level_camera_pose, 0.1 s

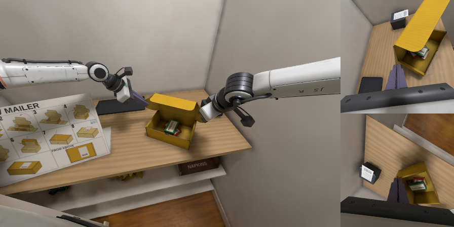R 159 361 377, -4 87 50, -86 23 -46, 2. L -130 355 488, 48 79 37, 33 23 -92, 2. Base. Head 14 41. Camera 1372, 0 66 75, 100 0 0
R540590344496587550414523454002 L467589372548579537533523408002 B500500500 E500500

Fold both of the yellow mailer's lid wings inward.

R537591343500586551408519467003 L468589370545579542546520413003
